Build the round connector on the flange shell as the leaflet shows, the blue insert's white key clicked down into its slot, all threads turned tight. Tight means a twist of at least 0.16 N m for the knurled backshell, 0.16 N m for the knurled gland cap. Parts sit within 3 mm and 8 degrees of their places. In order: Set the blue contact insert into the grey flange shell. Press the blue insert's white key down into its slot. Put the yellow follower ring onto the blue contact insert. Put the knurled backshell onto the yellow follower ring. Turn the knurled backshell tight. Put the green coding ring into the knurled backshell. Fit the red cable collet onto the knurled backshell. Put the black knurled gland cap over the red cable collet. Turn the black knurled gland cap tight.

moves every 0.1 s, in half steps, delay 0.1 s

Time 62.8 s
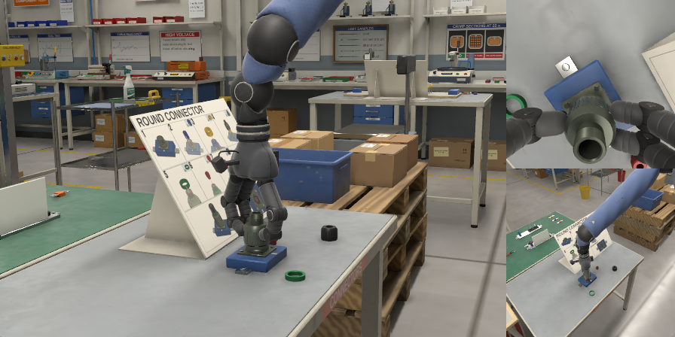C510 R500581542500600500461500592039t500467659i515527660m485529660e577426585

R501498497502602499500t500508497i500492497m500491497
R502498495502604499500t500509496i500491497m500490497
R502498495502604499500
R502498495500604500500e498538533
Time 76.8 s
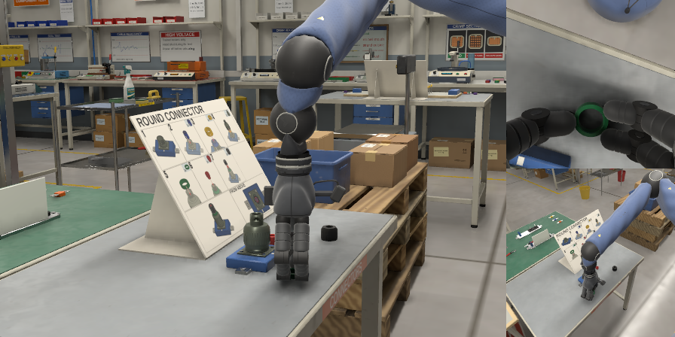C510 R516591521500600500490500400025t500474659i515522661m485521660e570455601

R506452478500458500500
R503446481500442500500
R498442490500432500500e517450484
R493446499500428500500t500504498i500496498m500497499e520448485
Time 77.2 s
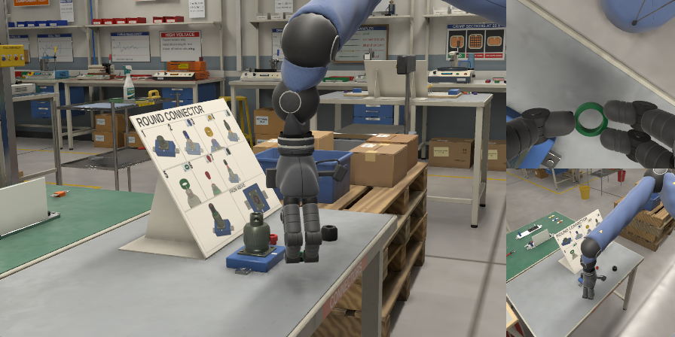C510 R517579517500600500532500405025t500474659i515522660m485521660e573445598

R488452507500426500500e521456489
R482458514500426500500t500504499e521462493
R477464523500428500500e521466493
R476468527500428500500e519468494
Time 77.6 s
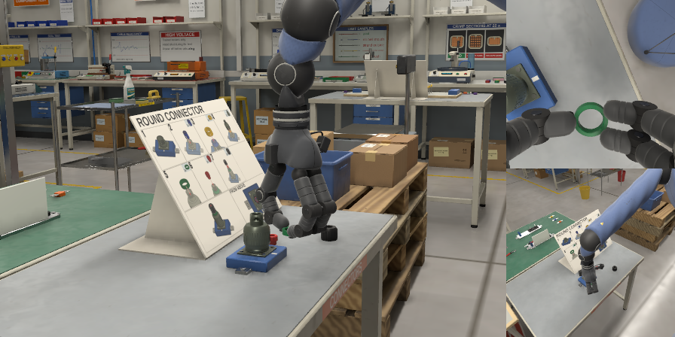C510 R513570521500600500577500436024t500474659i515522660m485521660e578435595

R475474530500428500500e518474497
R472478533498428501500e516476496
R473484539500426500500
R470488543501426502500
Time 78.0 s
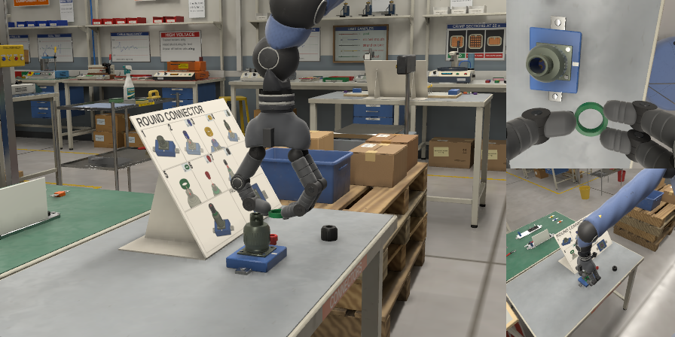C510 R508566527500600499598500478024t500474659i515522660m485521660e581429594

R470496549501430502500
R470500553499438503500e506492500
R475506545501460502500
R481508534501480502500
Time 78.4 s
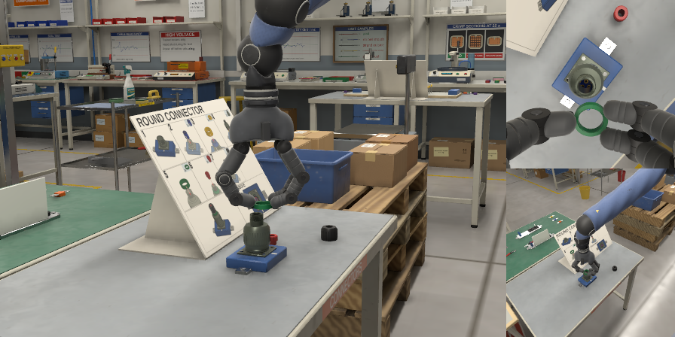C510 R502566539500600499597500526024t500474659i515522660m485521660e583427594

R492506516
hold
hold
hold
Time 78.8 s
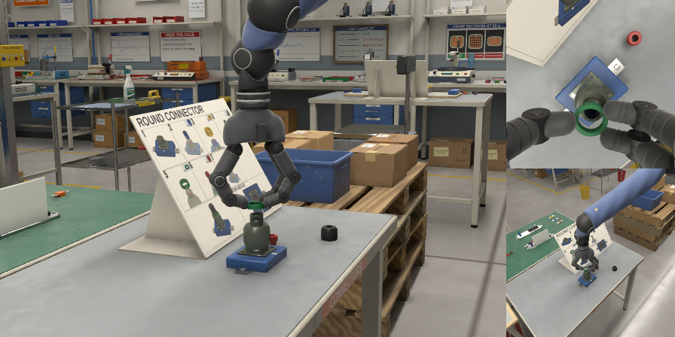C510 R500567542500600500595500531024t500474659i515522660m485521660e583427594

R501498497
R501502497503500501500
R502508499
R501510497501500502500
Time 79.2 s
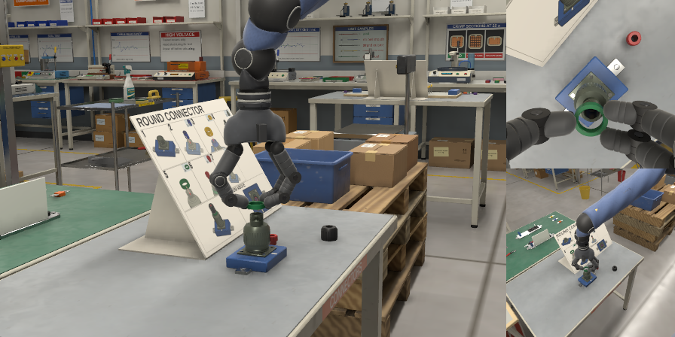C510 R500568542499600501595500531024t500474659i515522660m485521660e583428594

R501510497501500502500
R501508497
R503508497
R503508497
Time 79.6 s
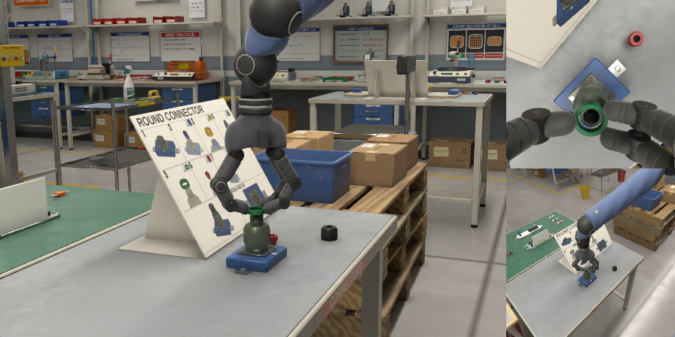C510 R500570542498600501595501531024t500474659i515522660m485521660e582429594

R501508497
R499508498
R499508498
R501506497
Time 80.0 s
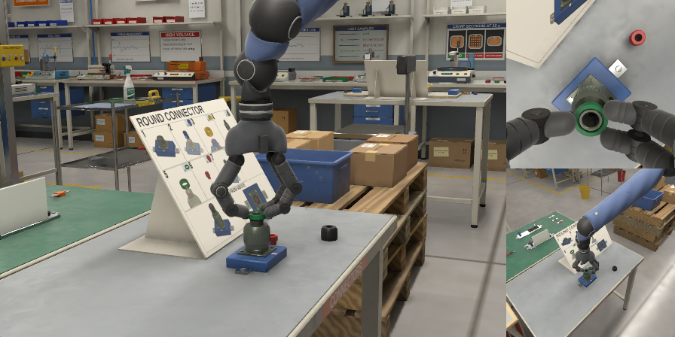C510 R500572542499600501595501531024t500474659i515522660m485521660e581431595

R501506497
R501508497
R501508497
R501504497
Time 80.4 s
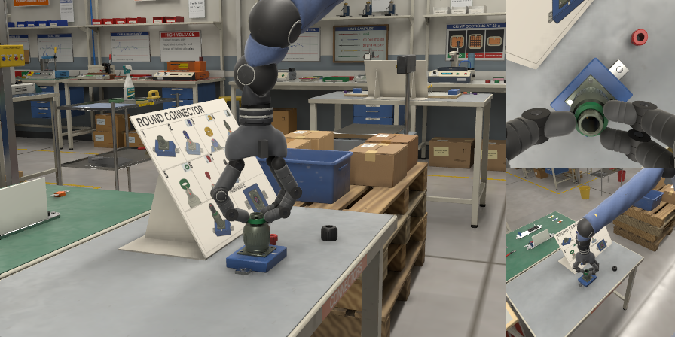C510 R500575542498600501595501531024t500474659i515522660m485521660e580432595

hold
hold
Rt500502499i500497499m500498499
R501496497t500501500i500499500m500499500
R499494498t500499500i500501500m500501500
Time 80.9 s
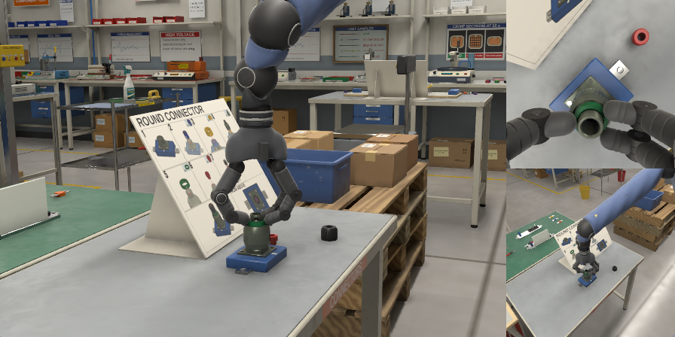C510 R500575542498600501595501531025t500474659i515522661m485521660e580432595

Rt500497500i500503500m500503500
R501494497t500496500i500504500m500504500
R501490497t500494500i500507500m500508500
R501470497t500496500i500506500m500507500
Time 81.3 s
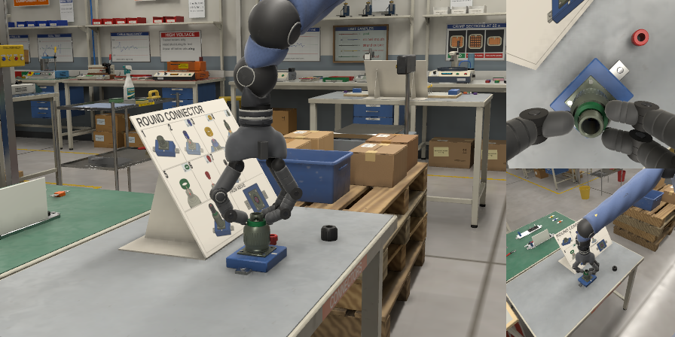C510 R500574543498600501595501531031t500471659i515525661m485524660e581431595

R503454507t500498500e521476498
R511466543e534482519
R522494580e539506547
R524524596499500498500e536546578
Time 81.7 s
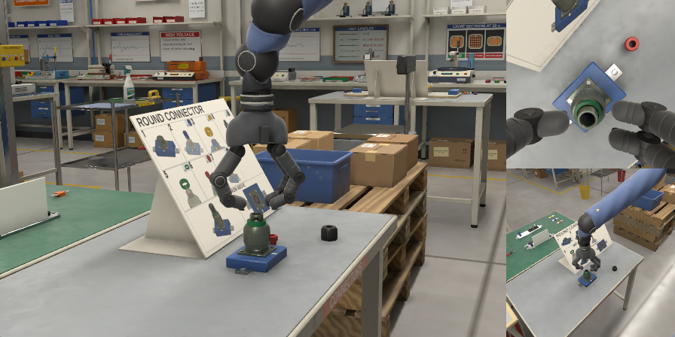C510 R502568549498600501595501531039t500468659i515530661m485530660e588428600

R522546590e526566580
R518558570499500498500e514578572
R512556545499500498500e505570554
R507548523e495552530
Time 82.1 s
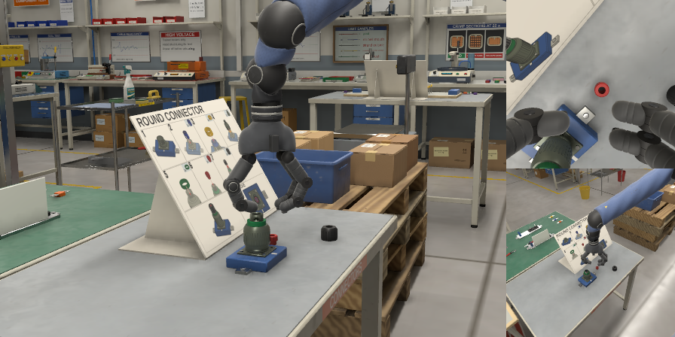C510 R506580568500600499595500531039t500468659i515530661m485530660e592442615

R503538507
R502520499
hold
hold
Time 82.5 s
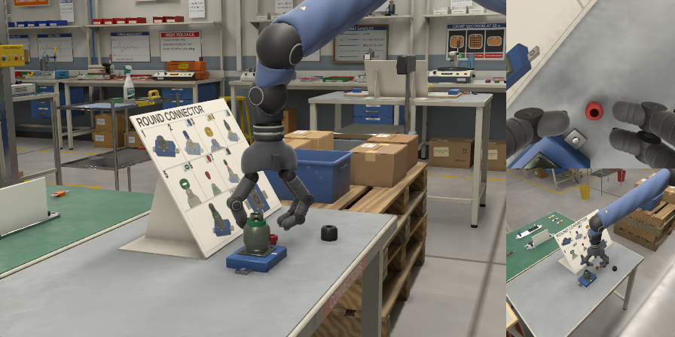C510 R506585569500600500595500531039t500468659i515530661m485530660e591446616

hold
R499508498t500507500i500495500m500495500
R499518498
R501524497i500494500m500495500
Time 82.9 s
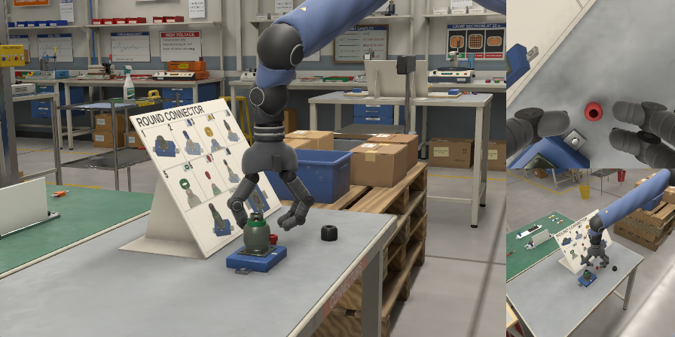C510 R506587569500600500595500531031t500473659i515527661m485527660e590448617

R501520497t500500499i500499499m500499499
R501514497t500501499i500498499m500499499
R501510497t500498500m500499500
Rt500500499i500497499m500498499
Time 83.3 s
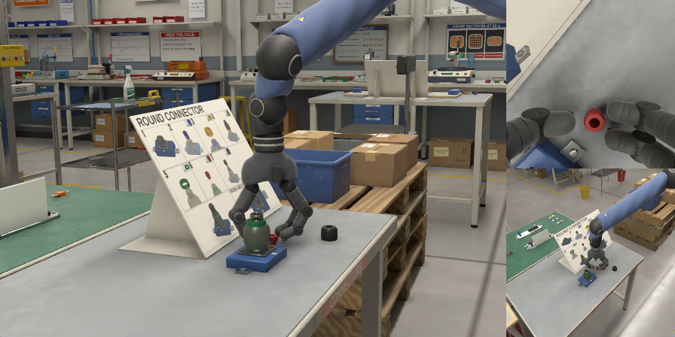C510 R506591569500600500595500531028t500474658i515524660m485525660e589450617

R501500497t500501500i500499500m500499500
Rt500502499i500499500
Rt500500501i500501501m500501501
Rt500501500i500499500m500499500
Rt500504500i500495500m500496500
Rt500505500i500495500m500495500
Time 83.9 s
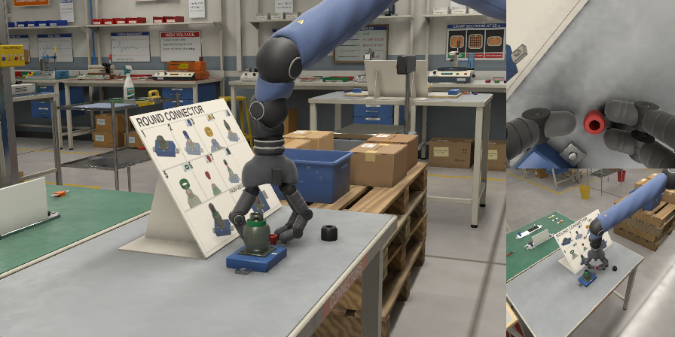C510 R506592569500600500595500531022t500477658i515521660m485522660e589451617

Ri500495500
Rt500503500i500495500m500496500
Rt500503500i500495500m500495500
Rt500503500i500495500
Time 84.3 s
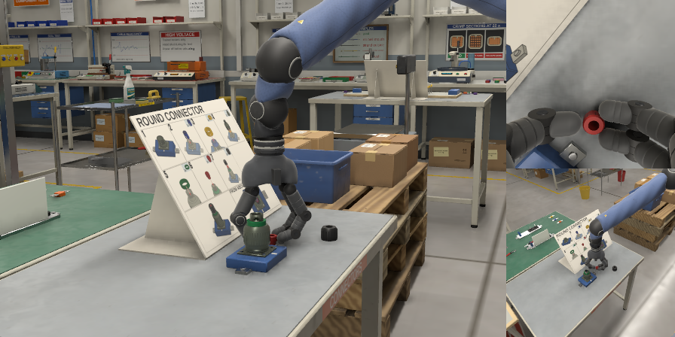C510 R506592569500600500595500531014t500480658i515516660m485518660e589451617

Rt500500501i500495500m500495500
Rt500500499i500500499m500500499
Rt500502498i500499499m500499499
R501496497t500503498
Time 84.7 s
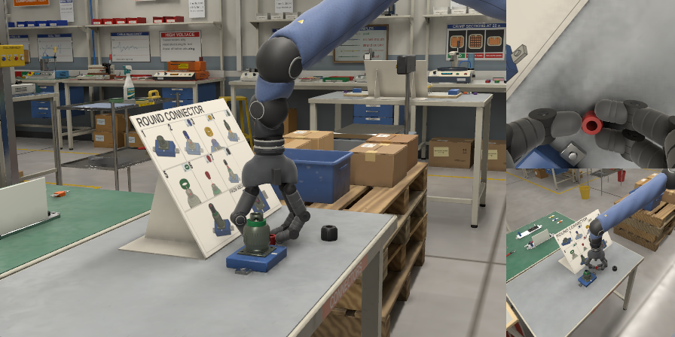C510 R506592569500600500595500531012t500480658i515514660m485516660e589451617

R501480497500498500500i500498499m500498499
R500458496500494500500t500503499
R499436492500486500500e512460487
R496420484500474500500i500497499
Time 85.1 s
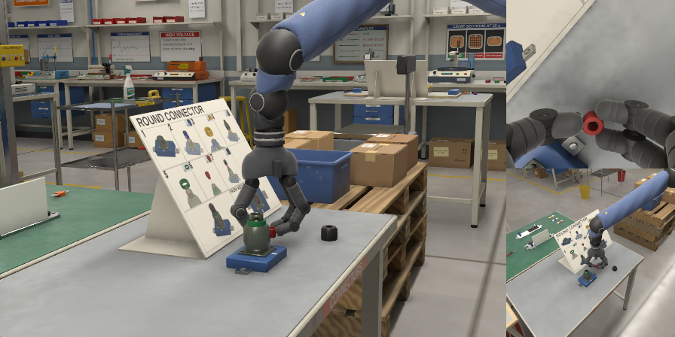C510 R506584569500600499593500536011t500481658i515514660m485516660e591445616

R491408467500460500500
R486408450500450500500
R479420429500446500500e485442441
R478440414500448500500
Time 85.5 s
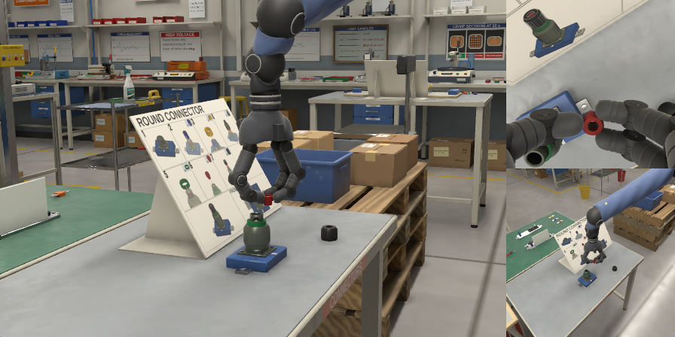C510 R503564556500600500572500569011t500481658i515514660m485516660e592432607

R478468414500458500500
R481494428500472500500
R488512451500486500500
R493520468500494500500
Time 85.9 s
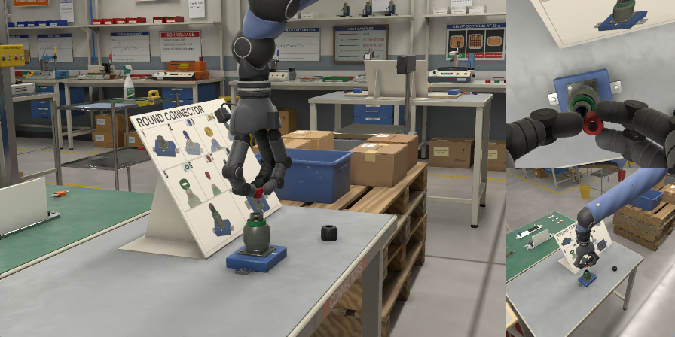C510 R499564543500600500559500581011t500481658i515514660m485516660e584429597

R498514484
hold
R501496497498500501500
hold
